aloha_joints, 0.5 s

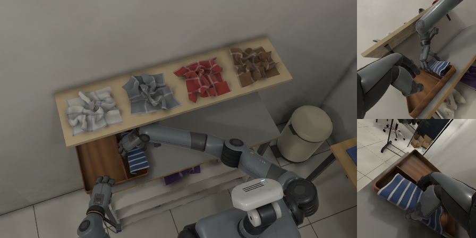R joints 71 -5 -57 46 76 -62 -36, 571 224 47, 0 -7 -100, 1 100 -7, 68, tips 17 2 123, 27 87 125, 6 86 124, -16 84 121. L joints -66 73 25 129 3 11 59, 412 362 143, 46 -22 -86, -79 35 -51, 26, tips 17 -25 123, 25 -67 124, 6 -68 124, -14 -68 121. Torso joints 575. Base. Camera -73 291 1501, 44 -19 -88, -34 -94 3
[-1.152, 1.274, 0.433, 2.259, 0.061, 0.194, 1.028, 0.27, 0.017, -0.025, 0.123, 0.025, -0.067, 0.124, 0.006, -0.068, 0.124, -0.014, -0.068, 0.121, 1.245, -0.086, -0.991, 0.804, 1.329, -1.079, -0.623, 0.71, 0.017, 0.002, 0.123, 0.027, 0.087, 0.125, 0.006, 0.086, 0.124, -0.016, 0.084, 0.121, 0.575, 0.000, 0.000, 0.000]

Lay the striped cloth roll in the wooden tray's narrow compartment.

[-1.156, 1.276, 0.438, 2.260, 0.062, 0.195, 1.031, 0.27, 0.017, -0.025, 0.123, 0.025, -0.067, 0.124, 0.006, -0.067, 0.124, -0.014, -0.068, 0.121, 1.289, -0.115, -1.023, 0.723, 1.435, -1.021, -0.692, 0.56, 0.017, 0.011, 0.124, 0.027, 0.085, 0.125, 0.006, 0.084, 0.124, -0.016, 0.082, 0.121, 0.574, 0.000, 0.000, 0.001]
